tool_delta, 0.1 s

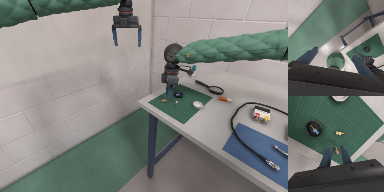R 128 367 565, 0 100 0, 3 0 -100, 29. L -83 142 693, 0 100 0, 99 0 -13, 110. Camera 412, 0 55 83, 100 0 0

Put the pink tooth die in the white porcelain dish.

R501500502501500500487 L500500500500500500500
